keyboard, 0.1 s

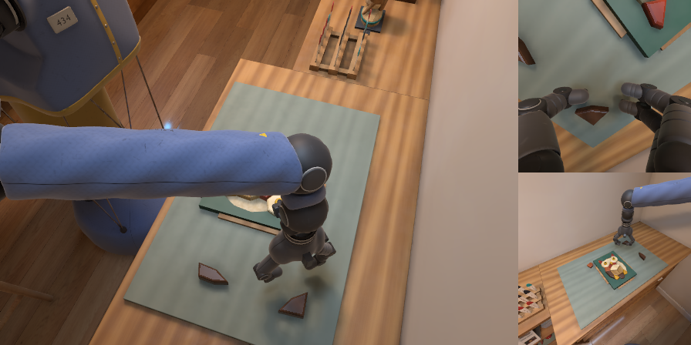R 73 834 313, 0 100 1, 91 0 41, 47, tips 0 -36 159, 15 34 160, -15 34 160. Base. Camera 893, 0 83 56, 100 0 0

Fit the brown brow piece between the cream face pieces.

> d1 s9 e10
